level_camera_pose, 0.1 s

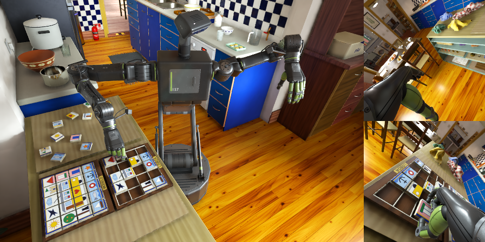R -255 776 700, 0 100 0, 48 0 -87, 27, tips 17 19 107, 17 76 108, 7 45 63, -10 43 56, -22 42 51. L 487 502 852, 0 100 0, -10 0 100, 96, tips 15 12 123, 21 -106 124, 4 -106 125, -13 -107 122, -28 -104 102. Base. Camera 813, 3 62 78, 100 -4 0
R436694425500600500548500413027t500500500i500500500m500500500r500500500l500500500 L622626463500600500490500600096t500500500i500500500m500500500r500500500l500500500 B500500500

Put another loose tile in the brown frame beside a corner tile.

R437696425500600500549500413011t501512497i501487495m500499500
